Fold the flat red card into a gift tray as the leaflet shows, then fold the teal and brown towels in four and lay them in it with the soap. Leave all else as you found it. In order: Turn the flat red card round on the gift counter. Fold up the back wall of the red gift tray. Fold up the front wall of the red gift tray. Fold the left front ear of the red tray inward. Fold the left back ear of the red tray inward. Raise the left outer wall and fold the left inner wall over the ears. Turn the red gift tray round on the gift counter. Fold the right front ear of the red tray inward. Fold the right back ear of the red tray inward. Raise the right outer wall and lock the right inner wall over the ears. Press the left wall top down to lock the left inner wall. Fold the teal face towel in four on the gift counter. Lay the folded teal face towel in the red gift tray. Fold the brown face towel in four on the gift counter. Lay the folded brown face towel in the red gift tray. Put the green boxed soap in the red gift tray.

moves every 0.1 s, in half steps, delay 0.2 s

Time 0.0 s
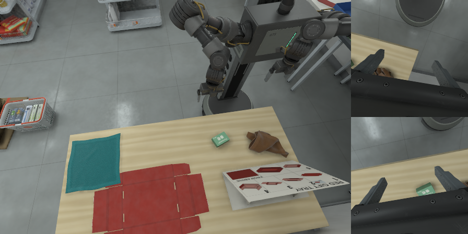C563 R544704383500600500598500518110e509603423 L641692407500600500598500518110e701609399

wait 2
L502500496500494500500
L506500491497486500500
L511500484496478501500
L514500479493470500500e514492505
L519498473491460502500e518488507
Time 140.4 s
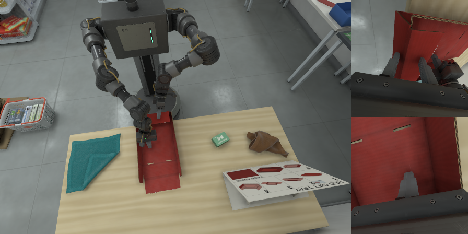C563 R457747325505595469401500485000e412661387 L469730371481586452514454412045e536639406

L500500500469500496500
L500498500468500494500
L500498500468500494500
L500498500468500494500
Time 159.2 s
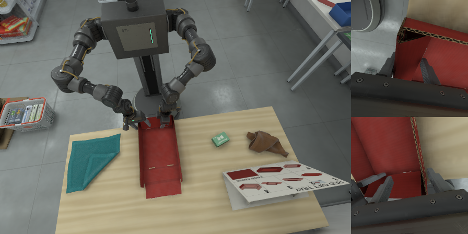C563 R447731352532594488405531490079e369652380 L473742363474597496513499401052e532646403

R497470502 L500506507502500499490
R497474502 L501506504502500499490
R497480500 L501504504503500500490
R498490501 L500504503503500500490
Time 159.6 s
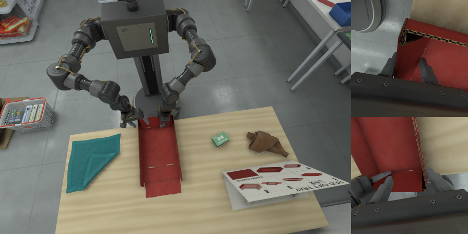C563 R446724352532594488405531490079e367647381 L473743364475597496513500401048e532647404

L501504502503500500490
R500500500 L501504502503500500490
L500504500503500500490
L500504500503500500490
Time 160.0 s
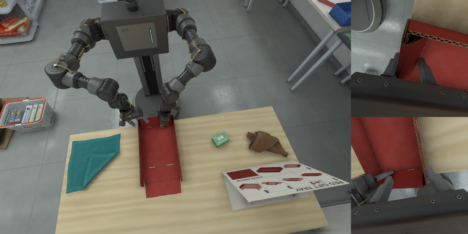C563 R446721353532594488405531490079e367645381 L473743365475597496513500401041e532647404

L500502500503500500490
L502502499500500500490
L500502500500500500490
L500502500500500500490
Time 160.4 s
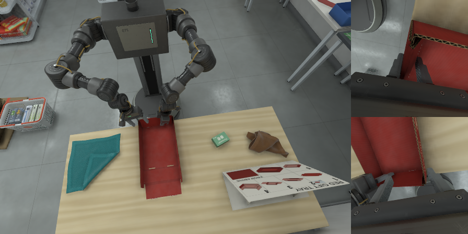C563 R446721352532594488405531490079e367645381 L473743365474597497513500401026e532647404

L500500500500500500490
L500500500500500500490
L500500500500500500490
R500498500 L500500500503500500491
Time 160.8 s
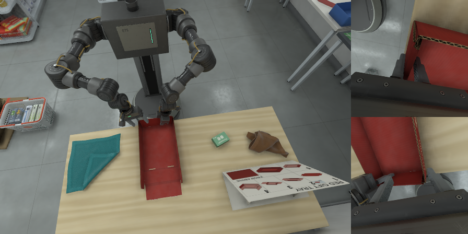C563 R446721353532594488405531490079e367645381 L473743365474597497513500401019e532647404

L500500500503500500492
hold
L500502500500500500500
hold
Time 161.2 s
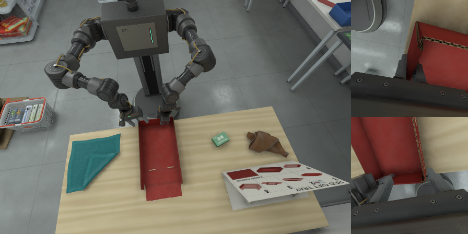C563 R446720352532594488405531490079e367645381 L473743365474597497513500401012e532647404

hold
L500500500500500500496
hold
hold
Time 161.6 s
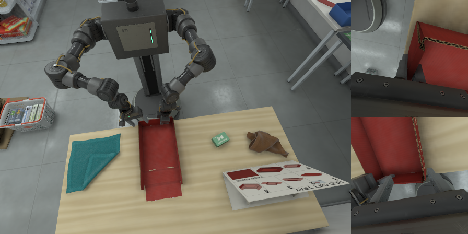C563 R446720352532594488405531490079e367645381 L473743365474597497513500401010e532647404

R500500500
hold
hold
R500500500
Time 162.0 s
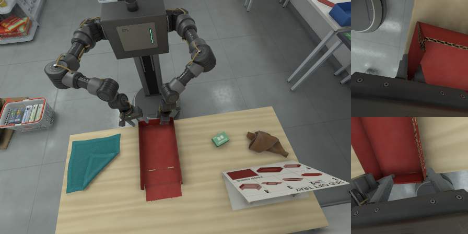C563 R446721352532594488405531490079e367645381 L473743365474597497513500401009e532647404

R501500502501500502460
R510502510502498503460
R519504521504498505460e530488500
R524504525503498508460e533488500
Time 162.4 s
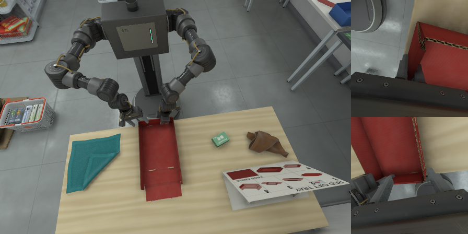C563 R446721352531594488405530490079e367645381 L473743365474597497513500401009e532647404

R524502525503498508460
R522504526503496508460
R521504524503498508470
R521504524503498508500
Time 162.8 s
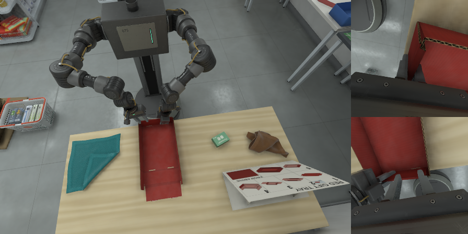C563 R450721357527596491404526489030e374644381 L473743365474597497513500401009e532647404

R521506521503498508500
R513510513
R504516505
R498518501
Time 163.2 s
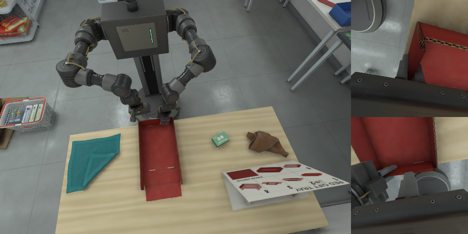C563 R455722362522597494403521488000e382643381 L473743365474597497513500401009e532647404

R498518501
R500514500 L500500500500500500500
R500510500
R500510500
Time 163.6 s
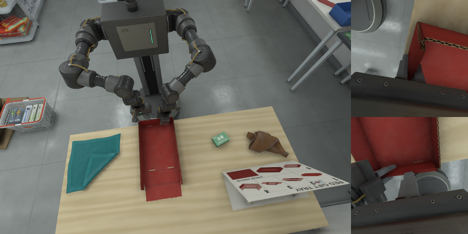C563 R455726363522597495403521488000e382645381 L473743365474597497513500401009e532647404

R500510500
R500508500
R500508500
R500510500
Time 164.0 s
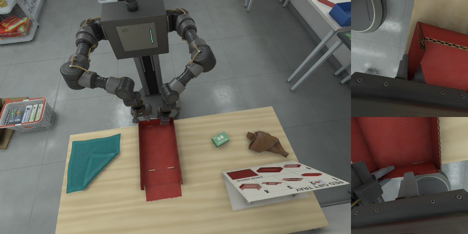C563 R455728362521598494403521488000e383647380 L473743365474597497513500401009e532647404

R500512500
R500516500
R500518500
hold
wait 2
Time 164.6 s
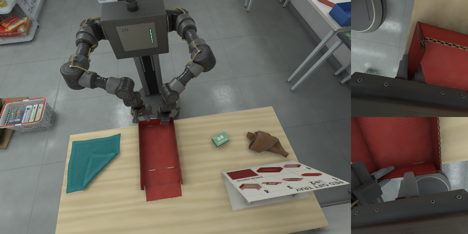C563 R455729362522597494403521488000e382647380 L473743365474597497513500401009e532647403

R500520500
R500524500
R501526502
R501528502
L500500500
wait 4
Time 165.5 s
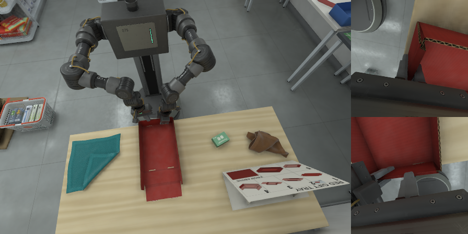C563 R455729362522597493403521488000e382647380 L473743365475597497513500401009e532648403

R500522500
R500514500
R500506500
R498498501
R496486501
R489476498
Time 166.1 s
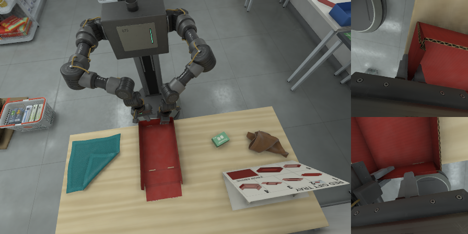C563 R455729362522597494403521488000e383647380 L473743365475597497513500401009e532647404

R486472498
R484470499 L500498500
R483468501 L500492500
R480466500 L500484500
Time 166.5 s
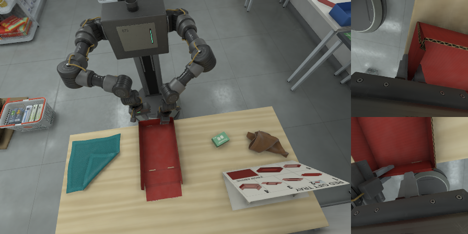C563 R453724362521598494403521488000e380645381 L473743365475597497513500401009e532647404

R477466500 L498478501
R476464501 L498472501e500476503
R477466503 L501470502e504474505
R478464501e479460509 L504472502500502500500e505476506
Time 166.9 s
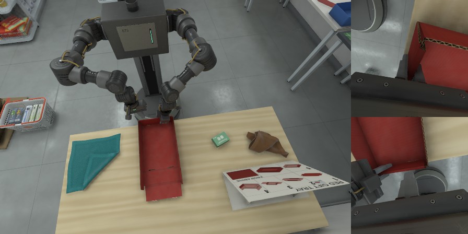C563 R448717362522597494403521488000e376640381 L473740365475597497513501401009e533645404

R478466501e481454512 L507476502500506500500
R478468501e480464510 L509480506498510501500
R484480509e485480507 L515488506497514500500
R491494517501498502500 L517496509500516500500
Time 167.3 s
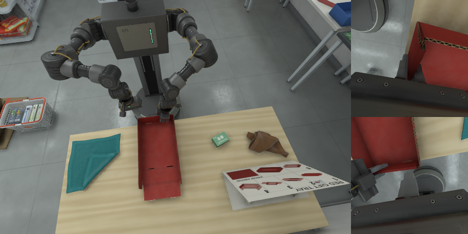C563 R444709362522597494403521488000e371632383 L474734365474597498510501401009e533640405

R493500520500498503500 L523500510500520500500
R494502525500500503500 L526500511498522501500
R492502529498500504500 L528500514498526501500
R491502532499500506500 L532498516499528498500
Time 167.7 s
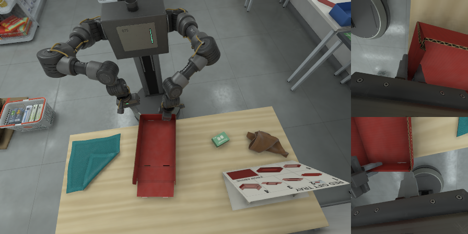C563 R441708367520598494403519487000e368629384 L479733368474597502494501400009e537638406

R493502533 L533498517499530498500
R492502536500500503500e499482506 L533500517500530500500
R491502537498500504500e503468510 L533500517500528500500
R489502541499498506500 L535498516498530501500
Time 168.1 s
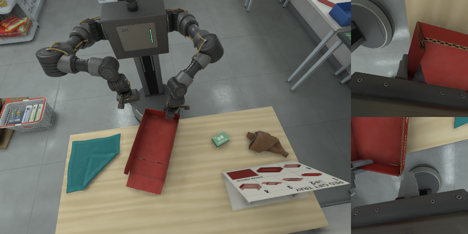C563 R440708373518598494402517487000e368629384 L485733371475597507475501403009e539636408

R489502541501498504500 L533498517498530501500
R489502541499500506500 L532500516500530500500e515502506
R487504543499500506500 L532500516499530498500e515504506
R487504543499500506500 L534500515499528498500e515504506
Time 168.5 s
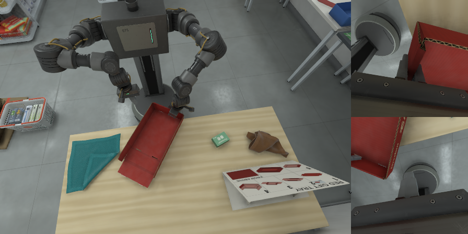C563 R437708383514599493402513487000e369624386 L493733375478597513451501413009e543635410

R488502544499500506500 L535500516500528500500e515504506
R488502544499500506500 L533500517498530501500e515504506
R490502543 L535500516498530501500e516502508
R489502541501498504500 L535500516500530500500e516502508
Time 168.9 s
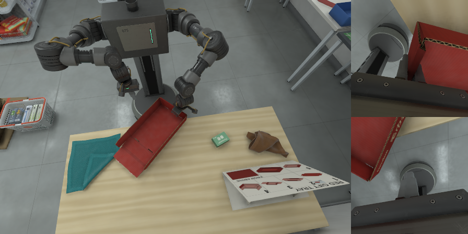C563 R435709391510599492401509487000e370622386 L499733377481597517435501424009e545635411

R489502541499498506500 L535498516500530500500e513500507
R489502541499500506500 L535498516500530500500e512502506
R490502540499500506500 L535500516500530500500e516504508
R492502536 L534500515498530501500
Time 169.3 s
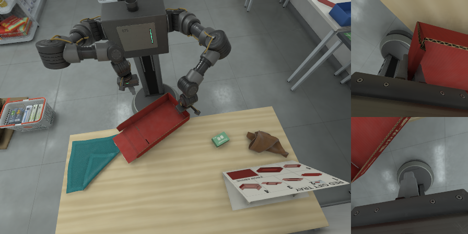C563 R433710399507599491401506486000e373620387 L507733381485597521419501441009e548635412

R491502532500500503500e523478513 L534500515498530501500
R491502532498500504500e523464517 L534498515500530500500e511498504
R490500530e524472515 L529498515500526500500e512506509
R493500528501500504500e519486508 L528500514500524500500e512504506
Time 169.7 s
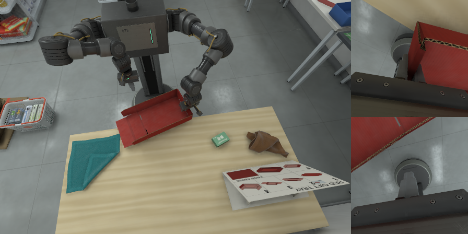C563 R431710407504599490401503486000e378617388 L514733384490597524408500461009e551635414

R493502523e516492505 L524500512500520500500
R495502519 L519500508501516502500
R496500511 L515498506500514503500
L512498506500510500500
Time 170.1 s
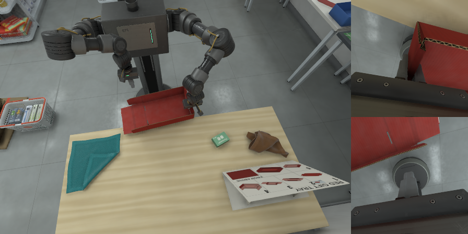C563 R430710412502600490401501486000e382613391 L520733387495597525403501477009e553635415

L508498504500506500500
L506500501500504500500
L503500500
R500500500498500501500
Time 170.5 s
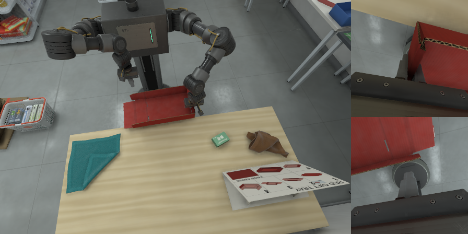C563 R429710413502600490401501486000e383613391 L523733387496597526401500484009e554634416

hold
hold
hold
hold
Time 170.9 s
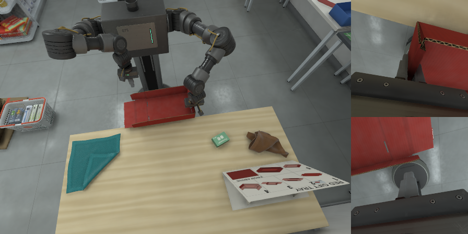C563 R429710413501599490401500486000e383612391 L523733387497597526401501484009e554634416

L498498501
L498496504500502503500
hold
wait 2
B502500500
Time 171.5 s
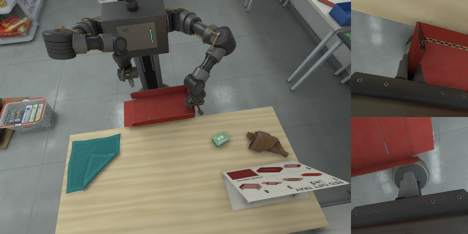C563 R429710413501599490401500486000e383612391 L523733388496597525401500485009e554634416

B511500500
R500500500 B524500500
B538500500
B548500500
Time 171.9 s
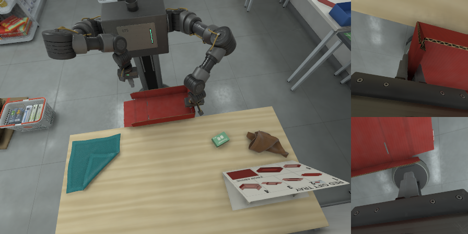C563 R430710412502599489401500486000e384612389 L523732387496597525401500485009e554634414

B556500500
B559500500
B560500500
B556500500
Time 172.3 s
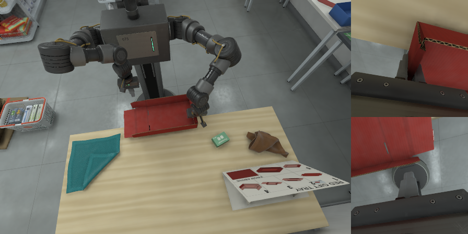C563 R433710389501599490401500486000e388612363 L526733363496597525401500485009e558634388

B548500500
B536500500
B524500500
B510500500
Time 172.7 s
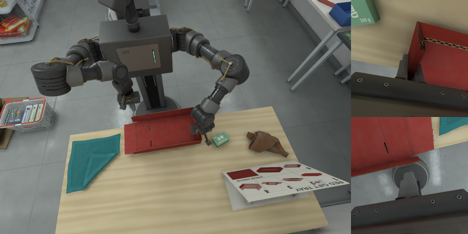C563 R436711368501600490401500486000e390612346 L529733342496597526401500485009e561634371

hold
hold
hold
hold
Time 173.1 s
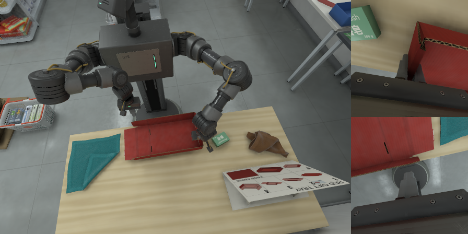C563 R437710362501599490401500486000e391612340 L530733337496597526401500485009e562634365

hold
hold
hold
R500522503
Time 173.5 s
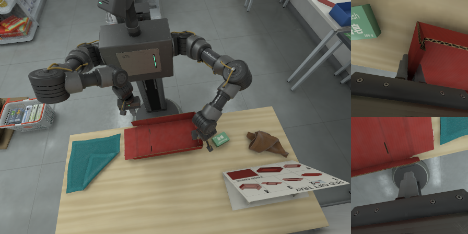C563 R437710362501599490401500486000e391612340 L530733337496597526401500485009e562634365

R500546503
R498556501498498501500
R500552500497498500500
R498546501
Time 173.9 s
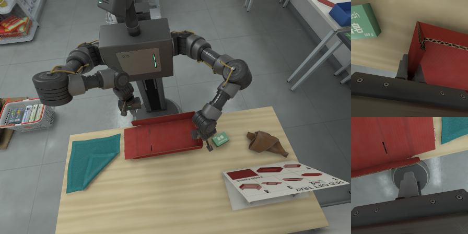C563 R437715363501599490401500486000e393617338 L530733337496597525401500485009e562634365

R500538503
R498534501
R500530497
R499518483
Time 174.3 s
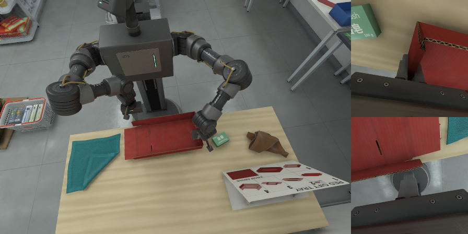C563 R437725363502599489401500485000e398626335 L530733337496597525401500485009e562634365

R498504471
R497496467
R500496470
R505496471e486492501
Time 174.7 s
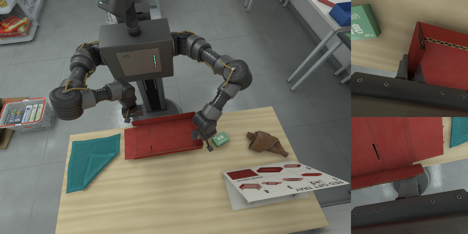C563 R437729359502599489401500485000e396631333 L530733337496597525401500485009e562634365

R510496470
R514494469
R517494469
R521494469
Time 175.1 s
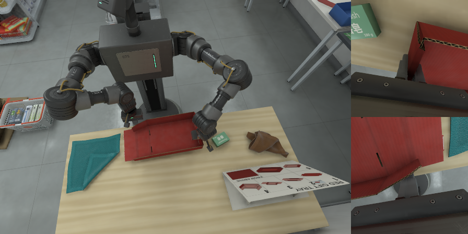C563 R438729353502599489401500485000e392630333 L530733337496597526401500484009e562634365

R527496469
R531496474 L501500502500504500495
R536496478
R538496484
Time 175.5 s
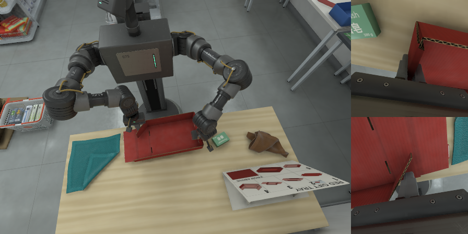C563 R442728346502599489401500485000e392630333 L530733337495597526401499484009e562634365

R542498488
R542498493
R540498497
R537500502
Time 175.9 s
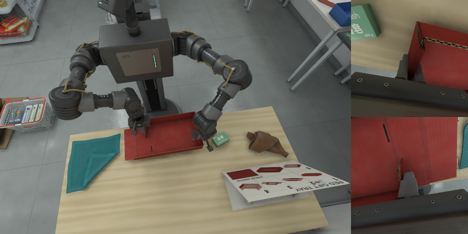C563 R450727342501599489401500485000e397630333 L530733337496597526401500486008e562634365

R536500505
R536500511
R533500513
R529500518 L499500498500498500500
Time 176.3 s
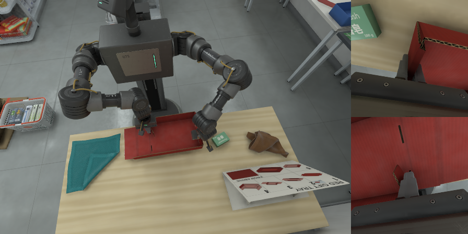C563 R458727342501599489401500485000e405631335 L530733337496597526401500486008e562634365

R527502519
R523502520 L498498501
R521502521
R517502522e522496509
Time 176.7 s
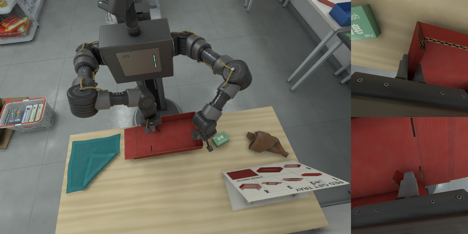C563 R465727345502599489401500485000e412632336 L530733337496597526401500486008e562634365

R513502520
R508500514 L500500500
R506500511
R499500498
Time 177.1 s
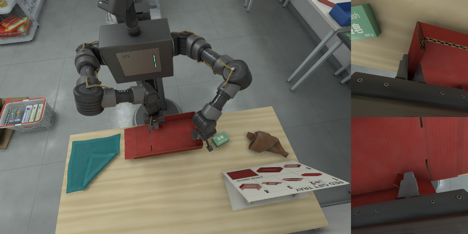C563 R469728350502599489401500485000e417632338 L530733337496597526401500486008e562634365

R490498487
R479498476
R471496469
R461496469
